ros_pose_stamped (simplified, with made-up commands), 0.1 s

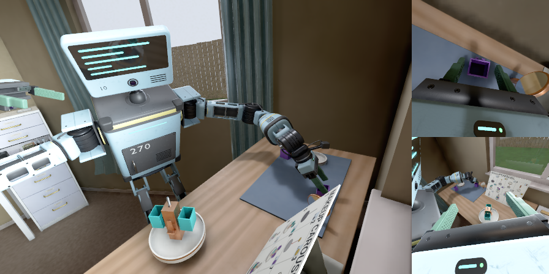R 342 -266 546, 48 81 -34, 87 -49 6, 110. L 676 479 82, 52 28 -81, 48 -88 0, 68. Base. Camera 965 -141 589, -81 42 -40, 51 85 -14
right_pose: {position: {x: 0.3421, y: -0.2657, z: 0.5465}, orientation: {x: -0.697, y: -0.429, z: -0.508, w: 0.267}}
right_gripper: {position: 0.1100}
left_pose: {position: {x: 0.6757, y: 0.4795, z: 0.0825}, orientation: {x: -0.922, y: -0.234, z: -0.301, w: 0.074}}
left_gripper: {position: 0.0682}
base: {forward: 0.0000, left: 0.0000, turn_left: 0.000}

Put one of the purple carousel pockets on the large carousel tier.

right_pose: {position: {x: 0.3420, y: -0.2658, z: 0.5465}, orientation: {x: -0.697, y: -0.429, z: -0.508, w: 0.267}}
left_pose: {position: {x: 0.6757, y: 0.4795, z: 0.0595}, orientation: {x: -0.921, y: -0.234, z: -0.301, w: 0.074}}
base: {forward: -0.0002, left: 0.0000, turn_left: 0.000}
